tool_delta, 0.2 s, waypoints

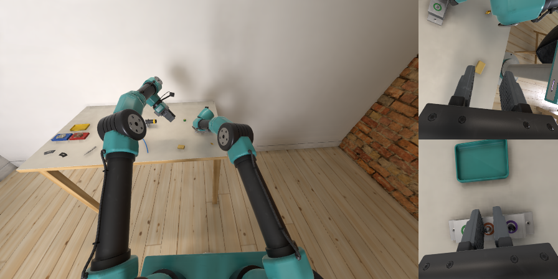R -34 645 860, -7 82 57, 99 0 12, 17. L -228 478 715, 64 75 -15, 17 -34 -93, 40. Camera 687, 0 68 74, 100 0 0

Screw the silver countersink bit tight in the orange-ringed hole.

R500501500500500500499 L500500500
